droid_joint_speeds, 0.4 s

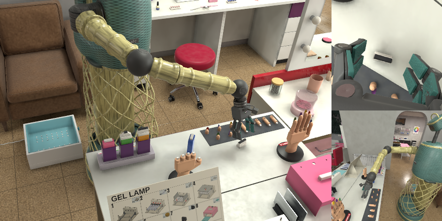R joints 92 -4 69 70 78 63 72, 849 285 89, 37 6 -93, 15 -99 0, 83. Torso joints 759. Camera 1765 -725 1258, -66 40 -63, 49 87 5

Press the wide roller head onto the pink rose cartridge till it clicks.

[-0.07, -0.03, -0.03, -0.08, -0.03, -0.04, 0.01, 0.34, 0.000]
